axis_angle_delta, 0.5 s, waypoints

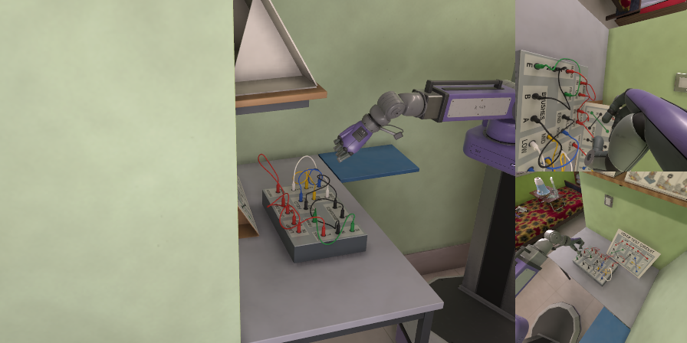R 636 -219 1096, -9 -67 -74, 95 16 -26, 9, tips 18 28 104, 18 68 105, 6 37 86, -9 32 79, -18 32 70. Base. Camera 1866 964 1928, -53 -71 -47, -80 60 0

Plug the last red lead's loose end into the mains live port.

done
